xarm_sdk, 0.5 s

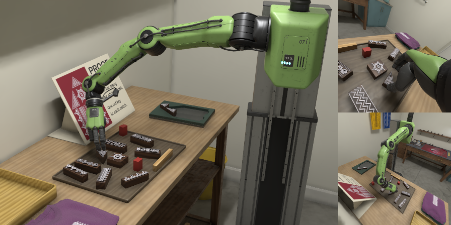R 147 -647 75, -1 14 -99, 98 22 2, 53, tips 15 13 124, 23 80 126, 6 81 126, -10 40 66. Base. Camera 1616 -117 854, -91 -17 -39, -20 98 3
arm.set_servo_cartesian([146.7, -647.2, 75.4, 178.7, -8.1, 102.8])
arm.set_gripper_position(468)
arm.move_thumb(15.3, 12.7, 124.4)
arm.move_index(23.4, 80.3, 125.7)
arm.move_middle(6.1, 80.8, 125.6)
arm.move_ring(-10.0, 40.4, 65.7)
base.move(0.0, 0.0, 0.0)

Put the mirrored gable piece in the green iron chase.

arm.set_servo_cartesian([147.8, -644.5, 52.0, 179.5, -4.2, 102.7])
arm.set_gripper_position(470)
arm.move_thumb(15.3, 12.5, 124.4)
arm.move_index(23.2, 80.3, 125.7)
arm.move_middle(6.1, 80.2, 125.6)
arm.move_ring(-10.0, 40.4, 65.8)
